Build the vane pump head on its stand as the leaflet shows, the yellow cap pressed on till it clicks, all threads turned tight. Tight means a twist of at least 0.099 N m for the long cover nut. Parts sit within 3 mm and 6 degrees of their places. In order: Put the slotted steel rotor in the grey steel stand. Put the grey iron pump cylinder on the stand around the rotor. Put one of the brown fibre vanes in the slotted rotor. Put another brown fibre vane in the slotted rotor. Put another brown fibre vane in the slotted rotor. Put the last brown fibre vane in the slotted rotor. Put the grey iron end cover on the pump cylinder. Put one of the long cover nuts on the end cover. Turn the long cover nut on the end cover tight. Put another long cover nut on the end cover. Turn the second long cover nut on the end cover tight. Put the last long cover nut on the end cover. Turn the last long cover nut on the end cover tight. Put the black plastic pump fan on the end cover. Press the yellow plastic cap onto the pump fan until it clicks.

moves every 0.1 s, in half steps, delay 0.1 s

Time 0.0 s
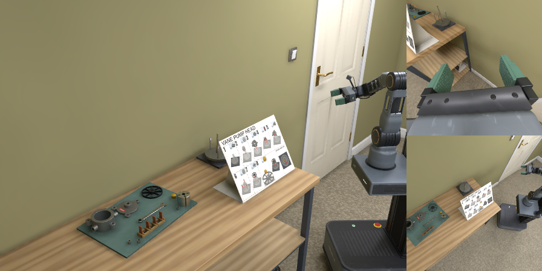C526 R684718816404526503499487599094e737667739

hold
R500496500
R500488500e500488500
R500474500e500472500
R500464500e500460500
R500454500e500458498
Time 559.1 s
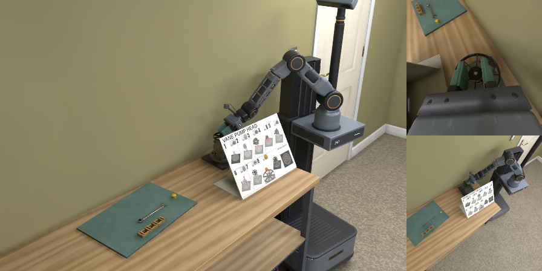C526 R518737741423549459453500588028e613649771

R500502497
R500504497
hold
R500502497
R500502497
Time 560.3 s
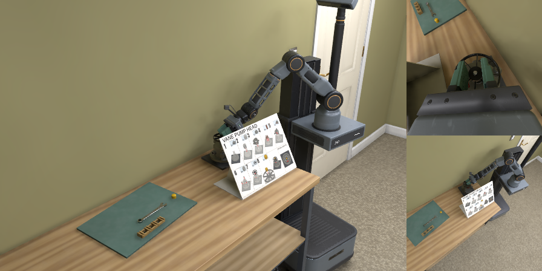C526 R518738741423549459453500588028e612650771

hold
hold
R500502497
R500504497
R500504497
hold
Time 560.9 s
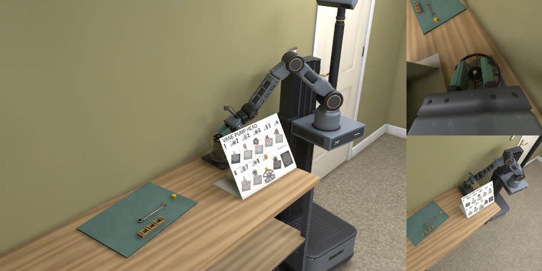C526 R518739741423549459453500588028e611650771

R500502497
R500504497
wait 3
R501504498
hold
R500504500
hold
R500506500500502500500
hold
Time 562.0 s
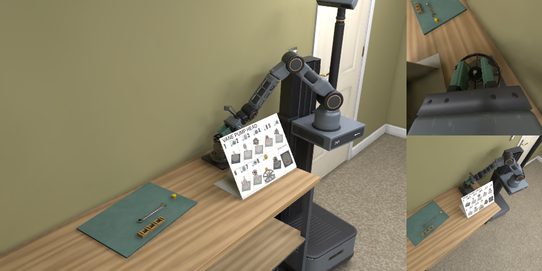C526 R518739741423548459453500588028e611650771

R501504498
R501504498500500497500
hold
R500506497
R498504499
hold
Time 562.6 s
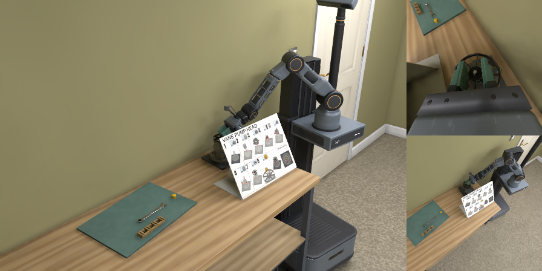C526 R518739741423549459454500589028e611650771

hold
R499506502
R499504502
R500504503
R502504501
R504504501
hold
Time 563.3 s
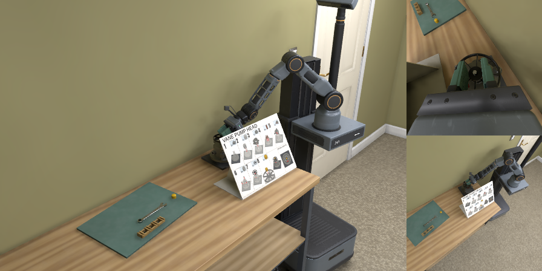C526 R518739741423548459453500588028e611650771

R503506500
R503506497
R504504495
R501504496
R500504494
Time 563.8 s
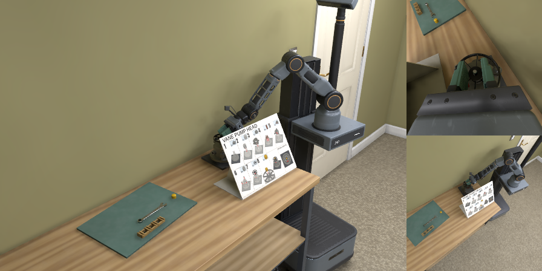C526 R519739741423549459454500589029e611650771

R501506493
R498504493
R498504493
R497504495
R495504496
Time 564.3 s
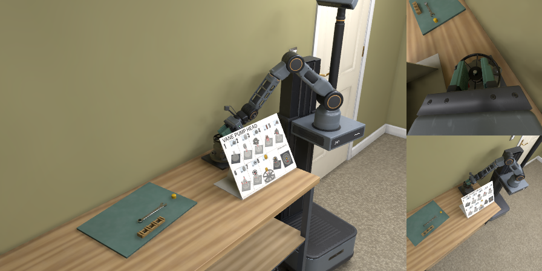C526 R518739741423549460454500589029e611650770

R497504497500502500500
R497504500
R500504500
R500504503
hold
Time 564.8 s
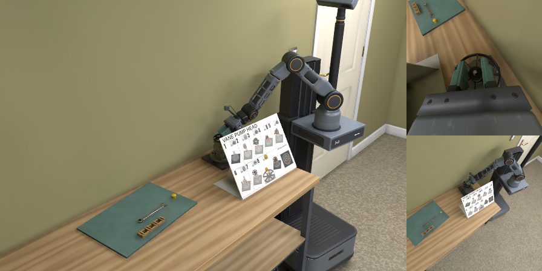C526 R518739741422549460455500589029e611650770

R502504504500502500500
hold
hold
R500506500
R497504503
hold
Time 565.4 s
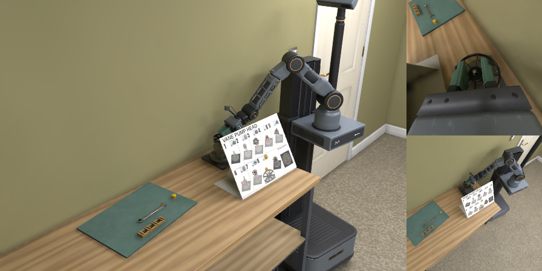C526 R518739741422548461455500589028e611650770

hold
R498504506
R498504509
hold
hold
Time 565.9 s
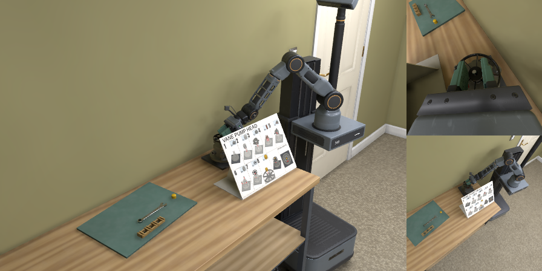C526 R518739741422548460455500589028e611650771

R499504507501500498500
R502504504500500497500
R500504503
R502502501
R502500501500500500500
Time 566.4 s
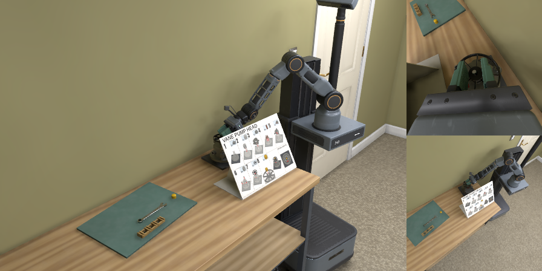C526 R518739741422549460454501589029e611650771

R501498498
hold
R501500498
R498504499500498500500
R498504499
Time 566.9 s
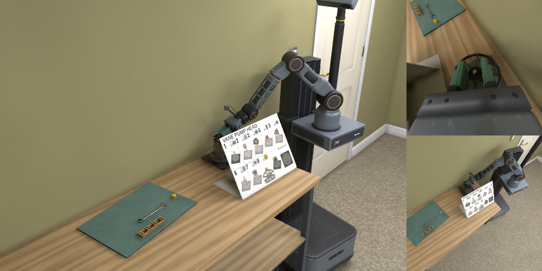C526 R518739741422548460454501589029e612650771

R500506500
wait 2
R503504500
R504506501
hold
R506504500
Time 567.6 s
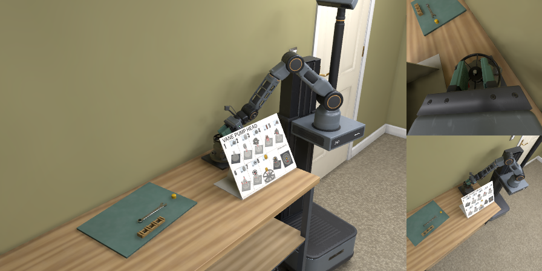C526 R519739741422548459454501589029e611650771

R508504499
R508506499
R510506498500500497500
R508506496
R505506497501500498500
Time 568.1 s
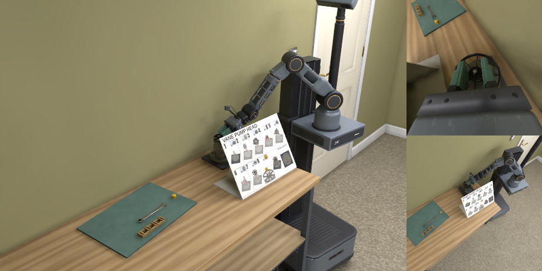C526 R519739741422547459454501589029e611650771

R500504497500500500500
R494502498
R497500497
R500496497
R500498497
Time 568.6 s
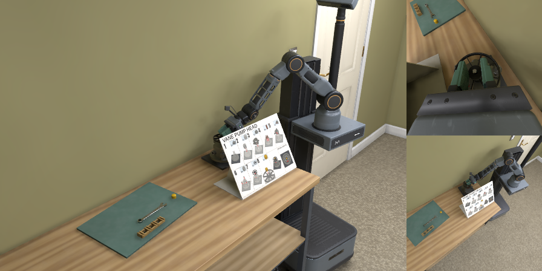C526 R519739741422548460454501589027e611650771

R500500497
R500504497499500502500
R498506499
hold
R500506497500500500500
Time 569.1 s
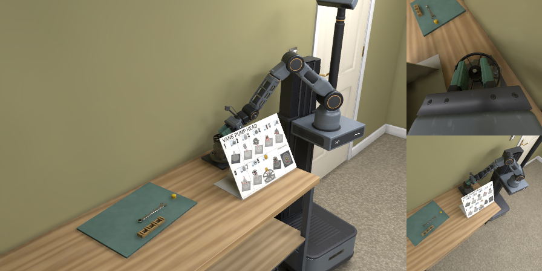C526 R519739741422547460454501589027e611650771

hold
R503504497
R501504496
R502504494
R505504494
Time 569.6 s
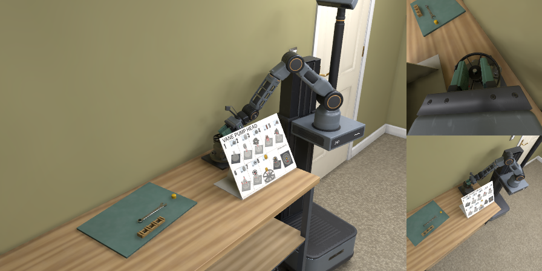C526 R519739741421547460455500589027e611650770

R505506491
R506504490
hold
R504506493498500499500
hold
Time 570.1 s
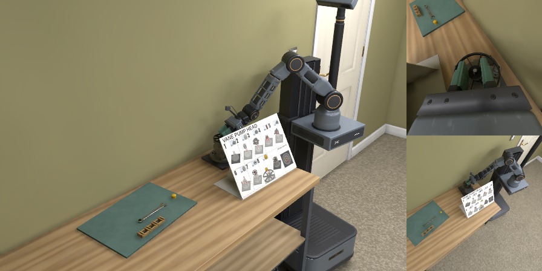C526 R519739741421547461455500589027e612650770

R501506496500502497500
R500506500
R499504502498502499500
R499504504498502499500
R499506504
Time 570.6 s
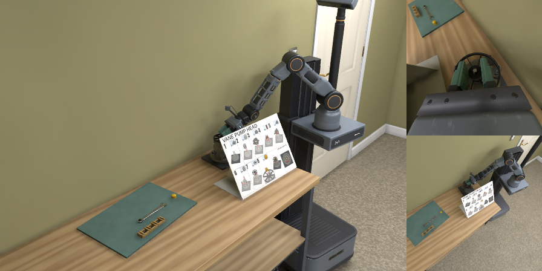C526 R519739741421547462457500590027e612650770

hold
R499504504
hold
hold
R500504500
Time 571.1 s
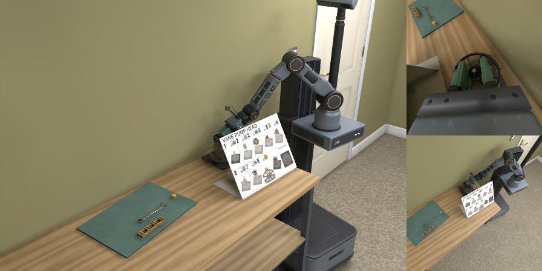C526 R519739741421547462457501590027e612650770

hold
R498504499
R498504496
R497504495
R497504495
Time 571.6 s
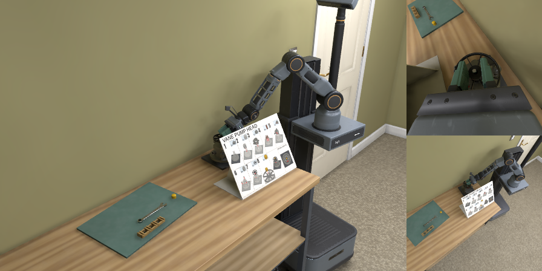C526 R519739741421548462457501590027e612650770

R495504493
R492504491
hold
R494504492499500502500
R495504493
R498504496
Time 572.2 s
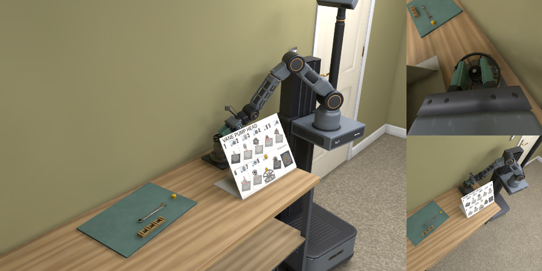C526 R519739741420548463458500591027e612650770

R498504499
R500504503
R502504504498502499500
hold
R503504503
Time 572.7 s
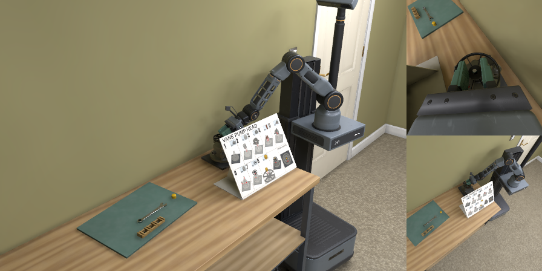C526 R519739741420547463458501591027e612650770

hold
R502506501
hold
R499504502
R496504502
hold
R496504502
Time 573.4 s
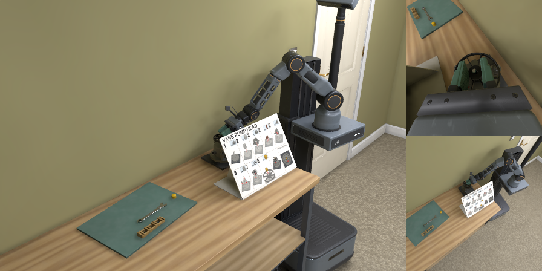C526 R519739741420547463458501591027e612650770

R493504505
hold
R492504506
R492504506502500501500
R495504503
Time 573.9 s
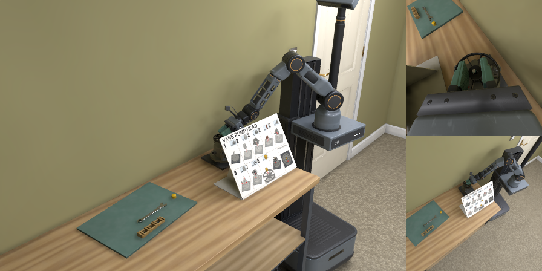C526 R519739741421548462458501591027e611650770

R497504503502500501500
R500504500500498500500
R503504500
R503504500500498500500
R504504498
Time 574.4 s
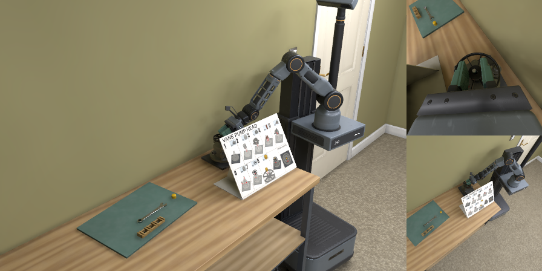C526 R519739741421547461457501590027e612650770

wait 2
R501506498
hold
R502506501
R500504503
R499506504
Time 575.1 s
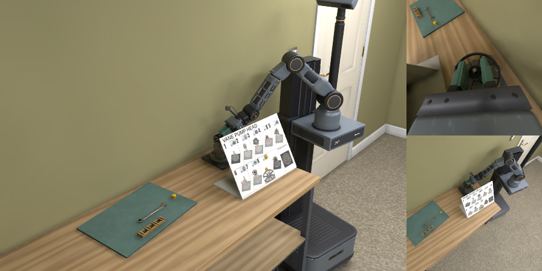C526 R519739741421547461456501590027e612650770

R500506506501500498500
R502504507
R501504508
R502506510
R504506514
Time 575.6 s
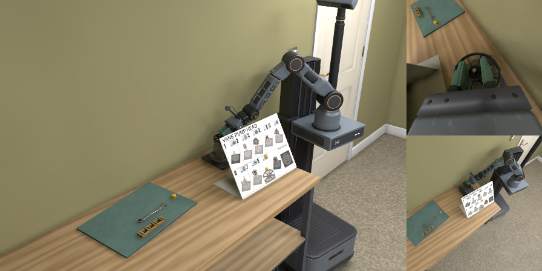C526 R519739741421547460455501590027e612650771

hold
R504506511503500497500
R502506507
R502506504501498498500
R500506500
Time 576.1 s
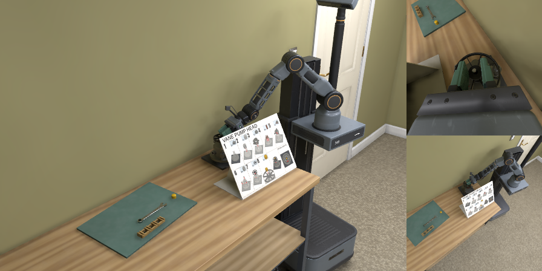C526 R519739741422547459454501589027e611650771

R500506497501498498500
R500504494501498498500
R501504493501496498500
hold
R504506495
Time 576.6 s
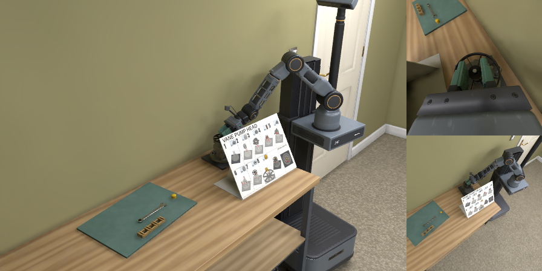C526 R519739741423547458452501588027e611650771

R503504497500500500500
hold
R503506497
hold
R505506497
R507506498
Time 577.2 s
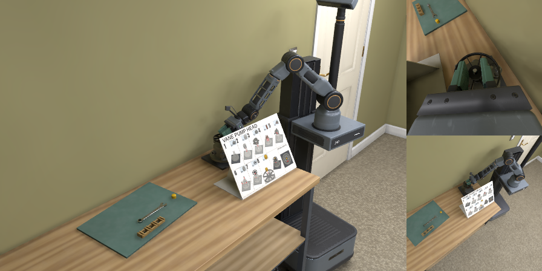C526 R519739741422547458453500588027e611650771

R508506499
R508506499500500497500
hold
hold
R501500498500500500500
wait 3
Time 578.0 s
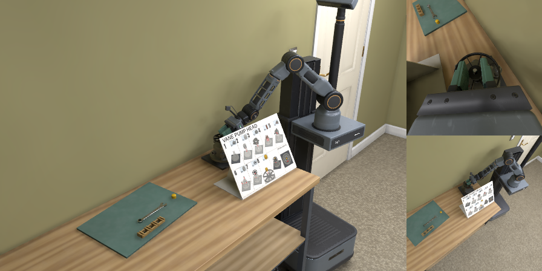C526 R519739741422547458453500588027e611650771

R500500500
hold
hold
hold
R500500500500500500511
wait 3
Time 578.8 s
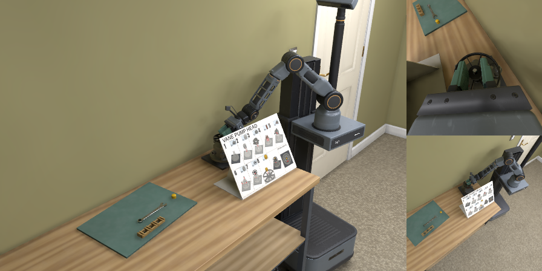C526 R519739741422547458453500588027e611650771

hold
hold
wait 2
R504480498500500497500
R508456499
R513430500
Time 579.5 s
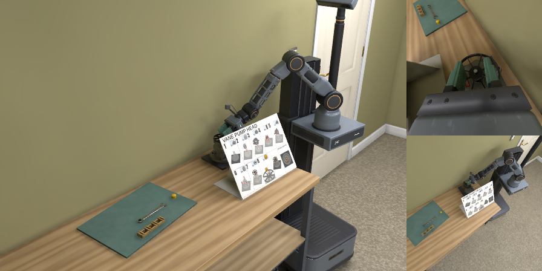C526 R519736741423547458453501588038e612649771

R520416501
R534404497501496498500
R550400493504494498500
R561410481505490497500
R568426466505486494500
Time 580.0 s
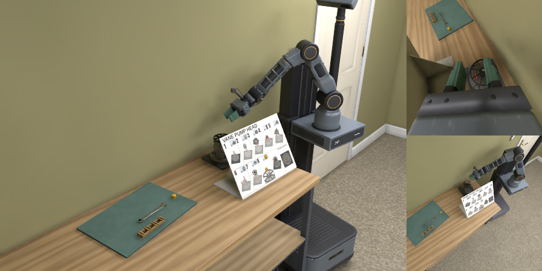C526 R529712740424549457450500587038e629636774

R574444450508480491500
R582460436512476489500
R588480420513472488500
R594494407513466485500
R598504399514464483500
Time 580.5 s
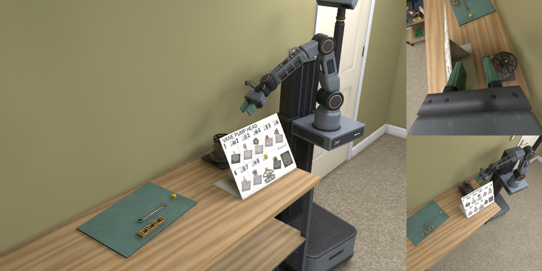C526 R553701721442561446430498572038e650628774

R602510398516464484500
R602512398516462484500
R597516404516464484500
R577538424512472486500
R554558446509480489500
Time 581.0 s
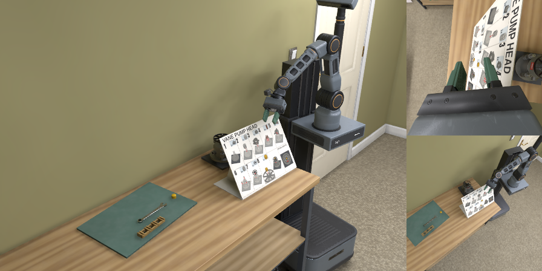C526 R576704698466574442413499549038e654627771

R529562469505488494500
R513550488
R504528498
hold
hold
